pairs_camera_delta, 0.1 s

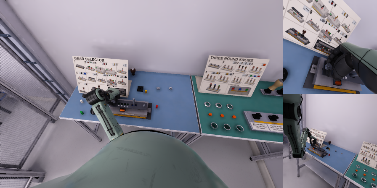R -203 51 833, 0 59 81, 37 -75 55, 20, tips 12 33 148, 30 71 148, 8 73 150, -14 50 70. Base. Camera 1647, 0 -58 -81

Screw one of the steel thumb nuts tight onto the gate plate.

position x=-1 y=-1 z=+1 rotation rx=+0.0 ry=+3.2 rz=+4.5 grip=-15 thumb thumb_x=+13 thumb_y=+28 thumb_z=-9 index index_x=-1 index_y=-5 index_z=-2 middle middle_x=-1 middle_y=-16 middle_z=-7 ring ring_x=+0 ring_y=+1 ring_z=-2 | base forward=+0 left=+0 turn_left=+0.0
